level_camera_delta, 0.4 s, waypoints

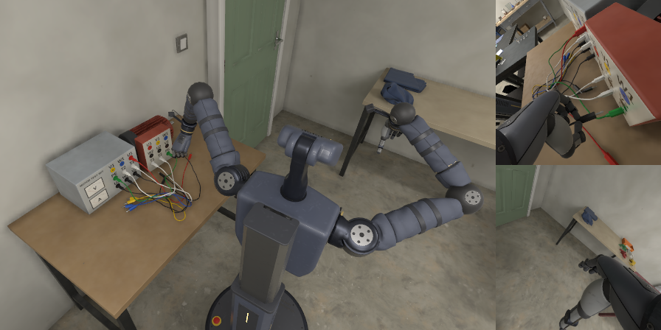R 569 711 929, 0 100 0, 49 0 87, 96, tips 15 -12 123, 21 106 124, 4 106 125, -13 107 122, -28 104 102. L -269 1022 1149, 0 97 22, 44 -20 87, 0, tips 17 -37 106, 19 -54 108, 7 -45 62, -10 -43 56, -22 -42 51. Base. Camera 1107, 4 68 73, 100 -7 0

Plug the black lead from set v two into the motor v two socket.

R500500500t500500500 L473501520502503503500t501494498i501505497m500500500r500501500l500500500 B500500500
